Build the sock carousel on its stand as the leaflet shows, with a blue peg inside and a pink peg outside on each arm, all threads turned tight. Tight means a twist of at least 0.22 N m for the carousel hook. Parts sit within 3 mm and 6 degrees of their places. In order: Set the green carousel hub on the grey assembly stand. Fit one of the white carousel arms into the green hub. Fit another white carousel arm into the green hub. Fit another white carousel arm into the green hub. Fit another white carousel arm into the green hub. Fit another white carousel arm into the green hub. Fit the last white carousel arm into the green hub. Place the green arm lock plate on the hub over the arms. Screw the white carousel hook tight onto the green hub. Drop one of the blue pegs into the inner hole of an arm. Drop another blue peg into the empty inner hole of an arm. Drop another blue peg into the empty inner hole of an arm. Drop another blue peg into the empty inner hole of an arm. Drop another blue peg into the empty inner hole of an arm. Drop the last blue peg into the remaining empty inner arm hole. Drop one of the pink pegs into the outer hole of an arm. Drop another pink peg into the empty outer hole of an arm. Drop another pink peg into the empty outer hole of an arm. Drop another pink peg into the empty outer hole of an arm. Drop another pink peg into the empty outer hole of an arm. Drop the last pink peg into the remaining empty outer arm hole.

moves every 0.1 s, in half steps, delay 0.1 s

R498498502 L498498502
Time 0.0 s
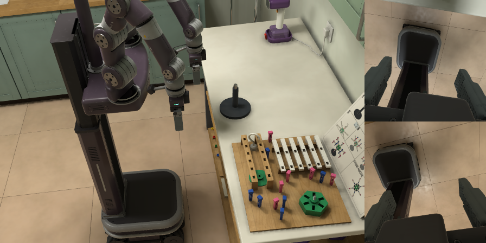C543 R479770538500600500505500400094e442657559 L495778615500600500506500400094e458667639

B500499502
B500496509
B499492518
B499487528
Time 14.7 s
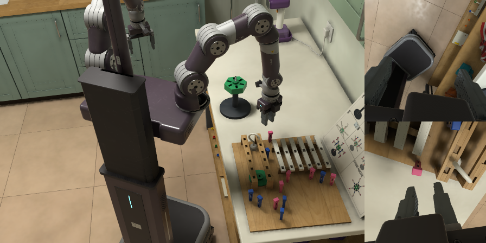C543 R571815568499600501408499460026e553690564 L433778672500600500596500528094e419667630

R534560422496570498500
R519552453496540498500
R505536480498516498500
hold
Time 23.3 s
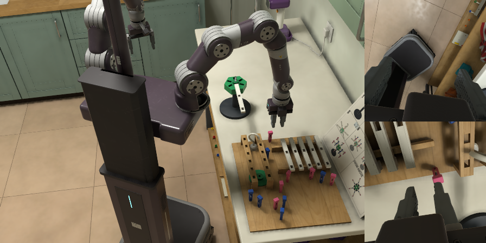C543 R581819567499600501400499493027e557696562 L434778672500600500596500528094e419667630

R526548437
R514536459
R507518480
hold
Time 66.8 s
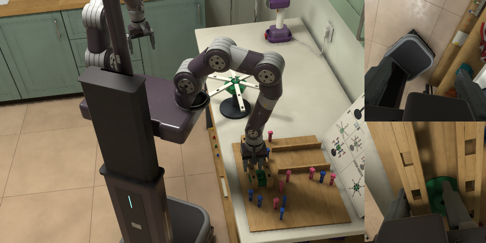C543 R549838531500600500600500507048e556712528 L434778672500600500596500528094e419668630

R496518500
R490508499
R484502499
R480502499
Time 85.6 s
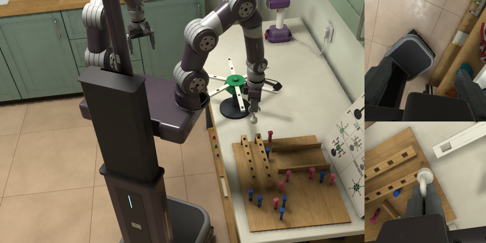C543 R555792582501600500514500599007e532669571 L433778673500600500596500528094e419668630

R497440616502448502500
R487446617502446502500
R477448617502446502500
R467450616502444502500
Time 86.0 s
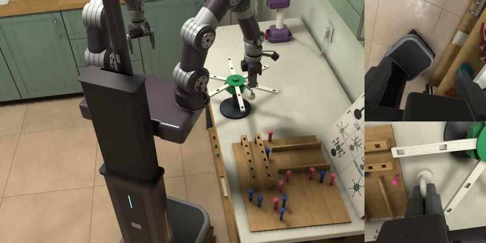C543 R552779609501600499471501596007e522665579 L434778673500600500596500528094e419668630

R457456616502444502500
R450472607502448502500
R449488593502454502500
R460506566504468502500
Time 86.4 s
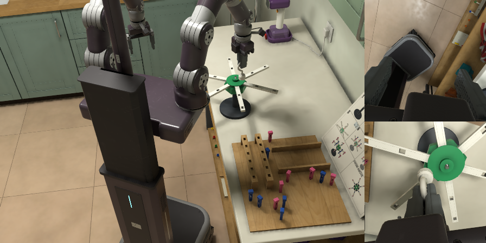C543 R543774628501600499442501582007e516666588 L433778673500600500596500528094e419668630

R476518539504480502500
R487516515
hold
hold
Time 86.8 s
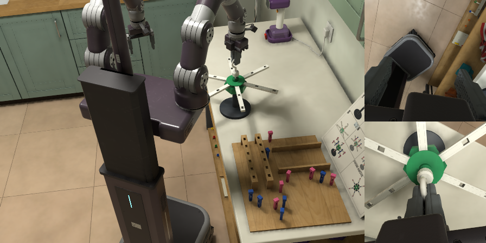C543 R540777634500600501435499576007e516668592 L433778673500600500596500528094e419668630

hold
R500502500
R500506500500500498500
R500510500
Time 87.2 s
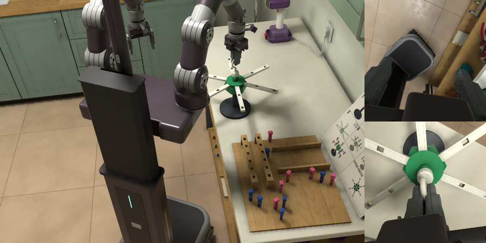C543 R540778634500600501435500576007e516669592 L433778673500600500596500528094e419668630

R498512498
R498512498
R498510498
hold
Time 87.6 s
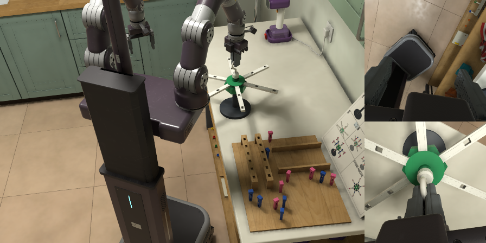C543 R540779634500600500435500576007e516670593 L433778672500600500596500528094e419668630

hold
hold
hold
R500500498500528500500
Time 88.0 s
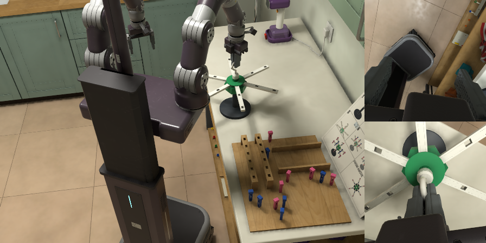C543 R540780634500600500435500576007e516670594 L433778673500600500596500528094e419668630

R500498498500560500500
R500498500500588500500
R500500500500606500500
R498500500500614500500
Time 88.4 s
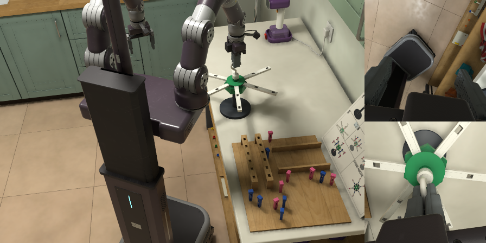C543 R540780634500600500499500600007e517670594 L433778673500600500596500528094e419668630

R498500498500616500500
R500500498500616500500
R500500498500616500500
R500498500500616500500
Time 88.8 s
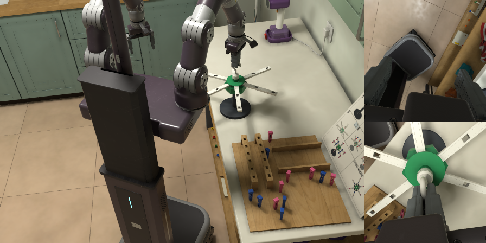C543 R540780634501600500567499574007e516670594 L433778673500600500596500528094e419668630

R500498498500618500500
R500498498500618500500
R498498498500616500500
R498498498500616500500
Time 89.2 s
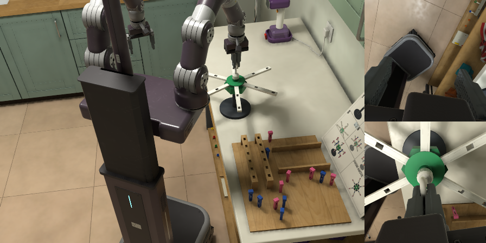C543 R540780634501600500600499499007e516671594 L433778673500600500596500528094e419668630

R498498498502616500500
R498498498502616502500
R498498498500616502500
R498498498500616502500
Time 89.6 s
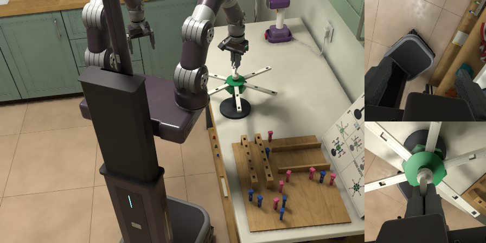C543 R540780634500600500557499418007e516671594 L433778673500600500596500528094e419668630

R498498498500616500500
R498498498500616500500
R498498498500618500500
R498498498500618500500
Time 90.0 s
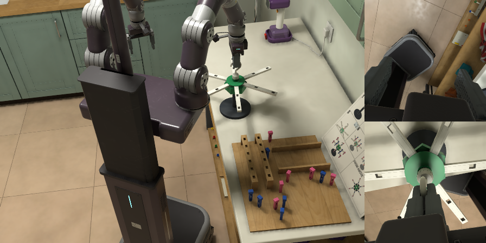C543 R540781634500600500486500401007e517671594 L433778673500600500596500528094e419668630

R498498500500616500500
R498498500500616500500
R498498500500616500500
R498498500502616500500
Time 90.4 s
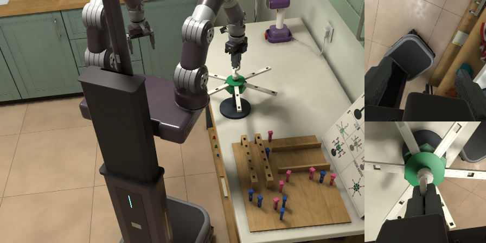C543 R540781634500600500416500445007e517671594 L433778673500600500596500528094e419668630

R498498500500614500500
R498498500500598500500
R498500500500576498540
R498498500500544498540
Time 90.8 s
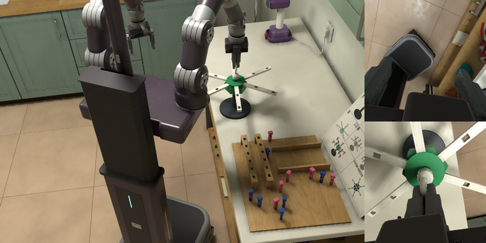C543 R540781634500600500401500517022e516671594 L433778673500600500596500528094e419668630

R498498498502516500540
R498498498502502500529
hold
hold
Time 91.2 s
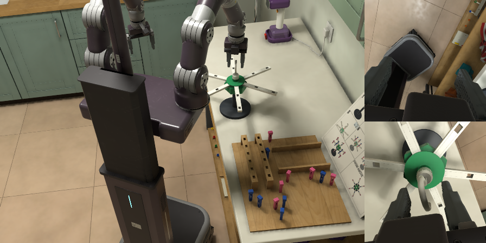C543 R540781634500600500402500520062e516671593 L433778673500600500596500528094e419668630

hold
hold
R500500498500496500500
R500502498500472500500
R500504498500442500500
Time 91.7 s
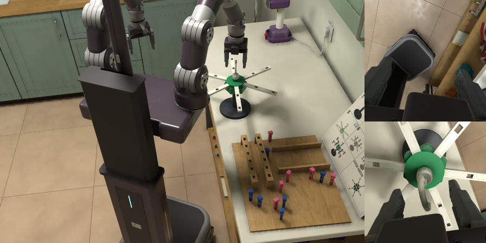C543 R540781634500600500401500512066e516671594 L433778673500600500596500528094e419668630

R498506498500412500500
R498506498500390500500
R500506498500382500500
R500508498500380500500
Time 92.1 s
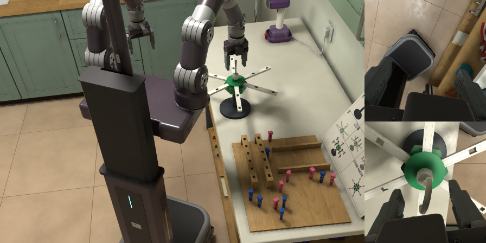C543 R540782634500600500413500451066e517672594 L433778673500600500596500528094e419668630

R498508498500380500500
R498508498500382500500
R500508498500382500500
R500508498500380500500
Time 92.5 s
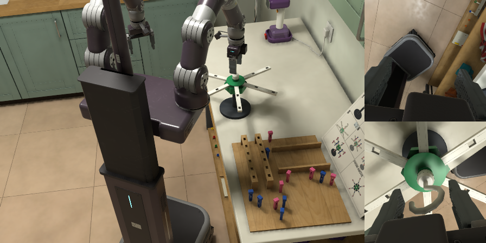C543 R540784634501600500481500402066e517673595 L433778673500600500596500528094e419668630

R500508498500380500500
R500508498500382500500
R498506498500382500500
R498506498500384500500
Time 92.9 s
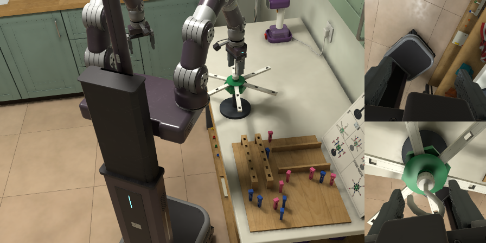C543 R540786634501600500563500422066e518674596 L433778673500600500596500528094e419668630

R498506498500400500500
R500504498500422500460
R500502498500456500460
R500500498500484500460
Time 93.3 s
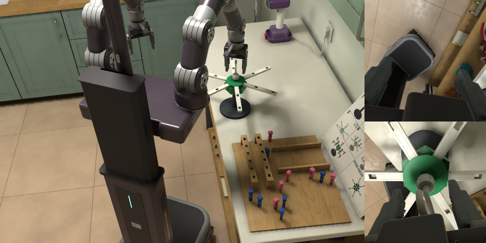C543 R540788634501600501597500477036e518675597 L433778673500600500596500528094e419668630

R498498498500498500474
hold
hold
R498498498500506500500
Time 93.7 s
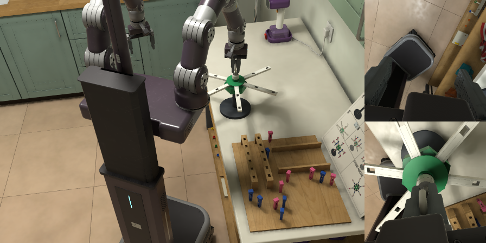C543 R540788634501600500598500480011e518675597 L433778673500600500596500528094e419668630

R498498498500530500500
R498498498500558500500
R498498498500588500500
R498498498500608500500
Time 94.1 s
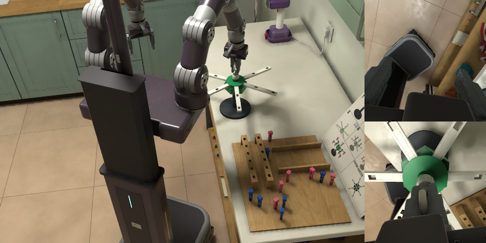C543 R540788634501600500583500444011e518675597 L433778673500600500596500528094e419668630

R498498498500618500500
R498498498500620500500
R498498498500620500500
R498498498500618500500
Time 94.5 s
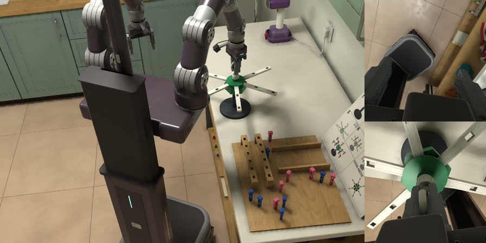C543 R540788634501600500522500402011e518675597 L433778673500600500596500528094e419668630

R498498500500618500500
R498498500500620500500
R498498500502620500500
R498498500502620500500
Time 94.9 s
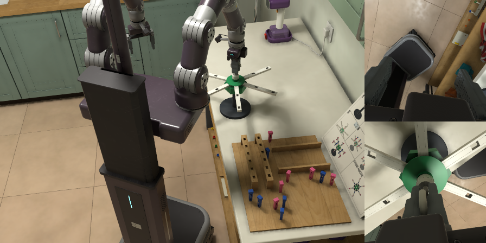C543 R540788634501600499440500420011e518675597 L433778673500600500596500528094e419668630

R498498500502620500500
R498498500502616500500
R498498500502600500500
R498498500502578500500
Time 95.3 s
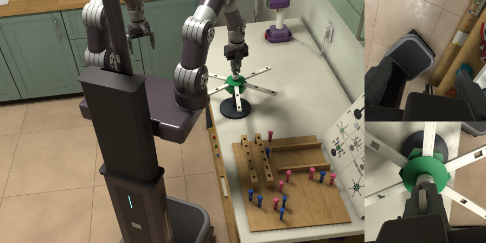C543 R540788634500600500400500493011e518675597 L433778673500600500596500528094e419668630

R500498502502544500500
R500498502500516500500
hold
hold
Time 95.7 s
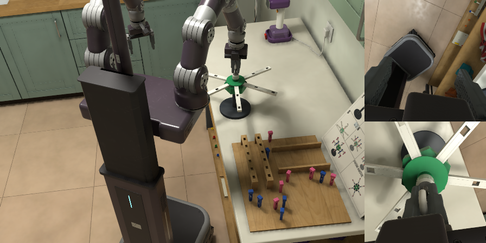C543 R540788634500600499402500520011e518675597 L433778673500600500596500528094e419668630

R500498500502500500540
R500498500502500500540
R498500500502500500540
R498500498500498500521
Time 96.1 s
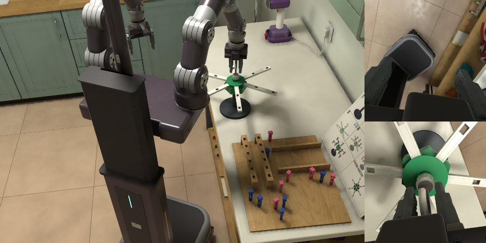C543 R540788634500600500402500521051e518675597 L433778673500600500596500528094e419668630

hold
hold
R498498498502496500500
R500498498502472500500
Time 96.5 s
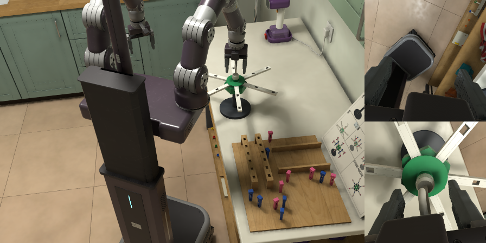C543 R540788634500600500402500519066e518675597 L433778673500600500596500528094e419668630

R500498498500442500500
R498498498500412500500
R498498498500392500500
R500498498500382500500
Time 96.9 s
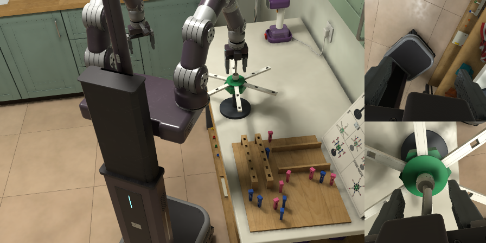C543 R540788634500600500404500472066e518675597 L433778673500600500596500528094e419668630

R500498498500380500500
R498498498500380500500
R498498498500380500500
R498498498500380500500
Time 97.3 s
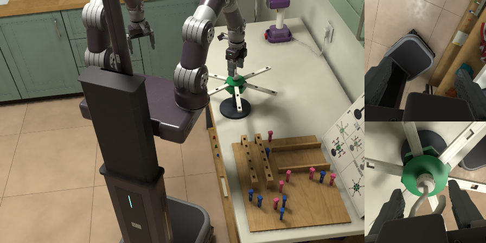C543 R540788634501600500460500408066e518675597 L433778673500600500596500528094e419668630

R500498498500382500500
R500498498500382502500
R500498498500380502500
R500500498500380500500
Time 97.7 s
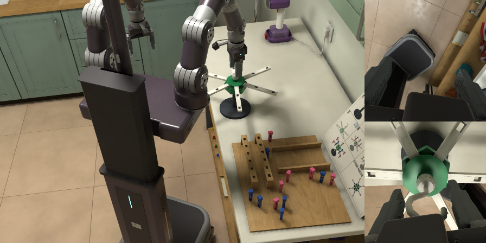C543 R540788634500600500545500410066e518675596 L433778673500600500596500528094e419668630

R498500498500384500500
R498498498500400500500
R498498500500424500460
R500498498500456500460
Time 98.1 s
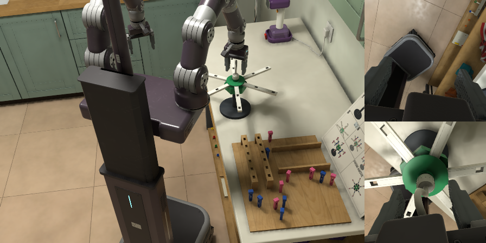C543 R540788634500600500595500468066e518675597 L433778673500600500596500528094e419668630

R500498498500484500460
R500498498500498500465
hold
R498498498
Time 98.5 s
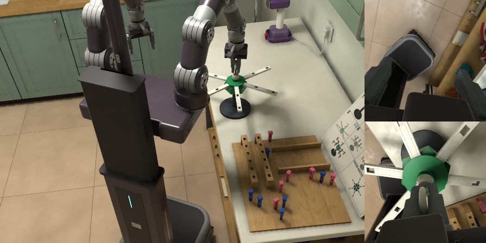C543 R540788634500600500598500480011e518675597 L433778673500600500596500528094e419668630

R498498498500506500500
R498498498500530500500
R498498498500558500500
R498498498500588500500
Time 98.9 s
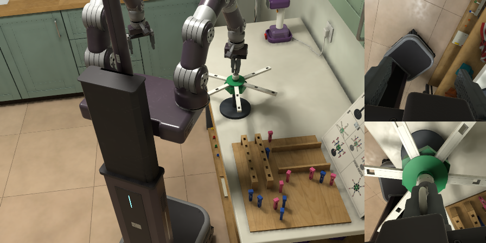C543 R540788634501600500592499460011e518675597 L433778673500600500596500528094e419668630

R498498498500608500500
R498498498500618500500
R498498498500620500500
R498498498500620500500
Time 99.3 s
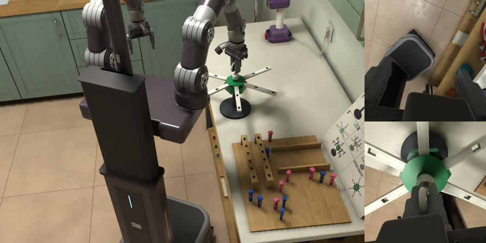C543 R540788634500600500543500410011e518675597 L433778673500600500596500528094e419668630

R498498500500620500500
R498498500500620500500
R498498500500618500500
R498498500500618500500
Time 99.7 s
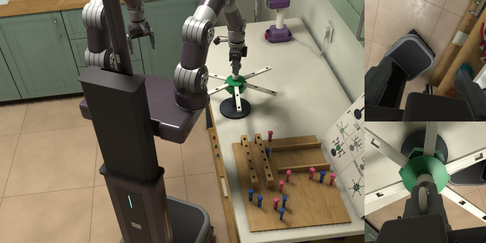C543 R540788634500600500458500409011e518676597 L433778673500600500596500528094e419668630

R498498500500620498500
R498498500500620498500
R498498500502616500500
R498498500502600500500
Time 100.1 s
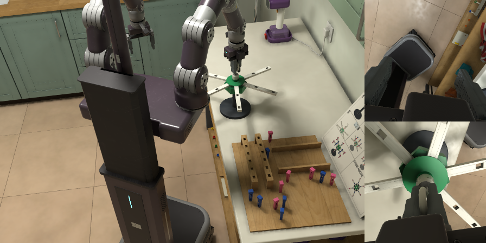C543 R540788634500600500404500473011e518676596 L433778673500600500596500528094e419668630

R498498500500578500540
R500498500500544500540
R498498500500516500540
R498498498502502500516
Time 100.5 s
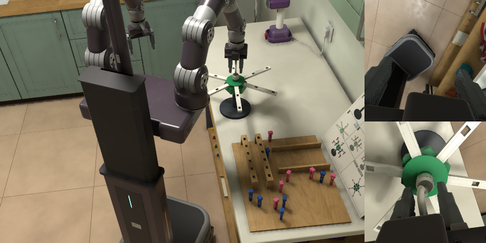C543 R540788634500600500402500520060e518676597 L433778673500600500596500528094e419668630

hold
R500498496500500500500
R500500498500496500500
R500500500500470500500
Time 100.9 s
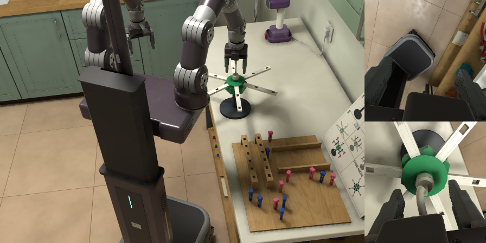C543 R540788634500600500402500520066e518676596 L433778673500600500596500528094e419668630

R498498498500440500500
R498498498500412500500
R498498498500392500500
R498498498500382500500
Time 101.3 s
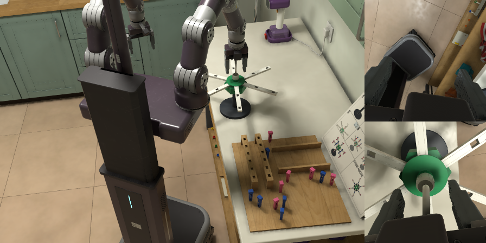C543 R540788634500600500404500472066e518676597 L433778673500600500596500528094e419668630

R500498498500380500500
R500498498500382500500
R500498498500382500500
R498498498500380500500
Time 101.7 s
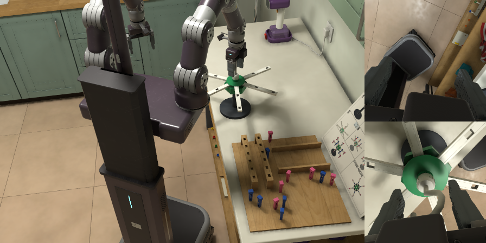C543 R540788634501600500460500408066e518676596 L433778673500600500596500528094e419668630

R498500498500380502500
R498500498500382502500
R500498498500382500500
R500498498500380500500
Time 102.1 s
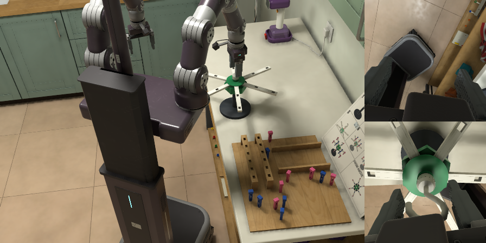C543 R540788634500600500544500410066e518676596 L433778673500600500596500528094e419668630

R498498498500384500500
R498498498500400500500
R500498498500422500460
R500498498500456500460
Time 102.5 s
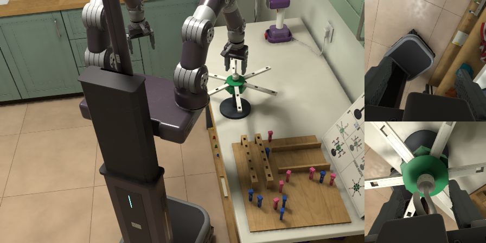C543 R540788634501600500595499468066e518676596 L433778673500600500596500528094e419668630

R500498498500484500460
R498498498500498500464
hold
hold
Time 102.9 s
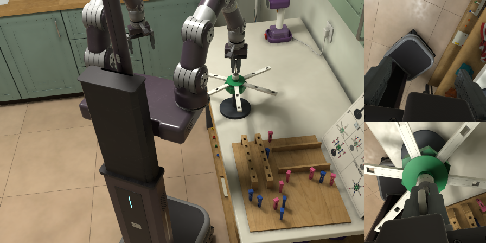C543 R540788634501600500598500480011e518676596 L433778673500600500596500528094e419668630

R500498498500506500500
R500498498500530500500
R498500498500558500500
R498500498500588500500
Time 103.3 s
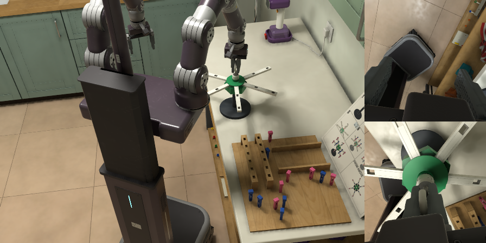C543 R540788634500600500594500466011e518676596 L433778673500600500596500528094e419668630

R498500498500608500500
R498500498500618500500
R498500498500620500500
R498500498500620500500
